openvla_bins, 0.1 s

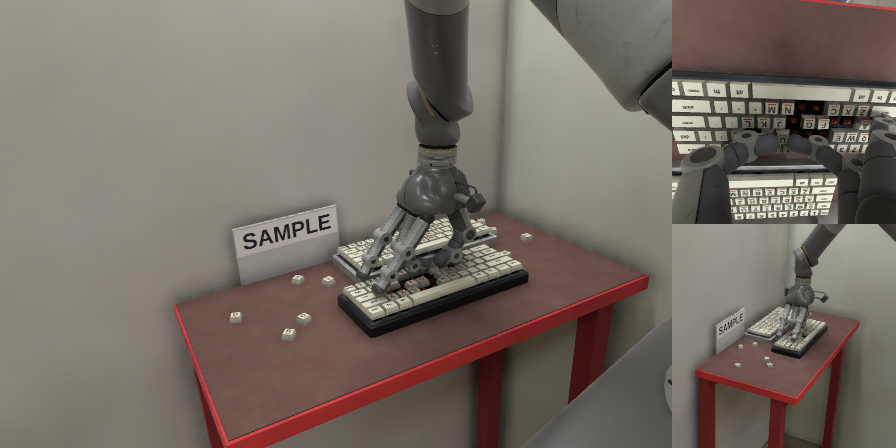R 158 71 858, 1 93 35, -90 17 -40, 9, tips 0 -19 158, 30 116 165, 0 14 160, -30 111 168. Camera 443, -8 -92 -38

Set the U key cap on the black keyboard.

128 128 128 128 128 128 30 128 126 128 128 128 128 128 130 128 128 128 128
